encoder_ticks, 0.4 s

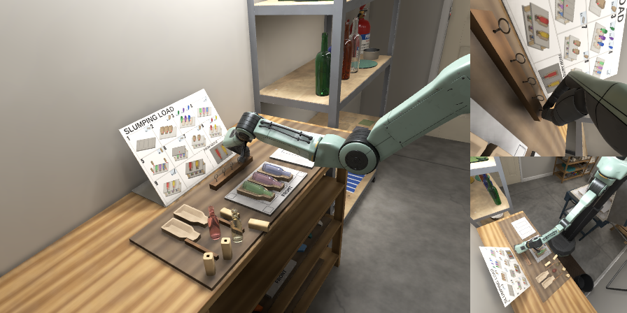R joints 2 36 64 -37 -63 -3, 799 -174 57, -6 -60 -80, 99 -11 0, 0, tips 19 47 149, 22 63 151, 8 52 89, -14 49 79. Torso joints 672. Base. Camera 219 786 697, 47 -73 -50, -86 -49 -10
2071,2455,2778,1632,1329,2012,0,19,47,149,22,63,151,8,52,89,-14,49,79,672,0,0,2048

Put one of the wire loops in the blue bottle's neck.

2071,2454,2796,1637,1315,2001,0,20,50,148,23,58,150,8,52,83,-14,49,74,672,0,0,2048
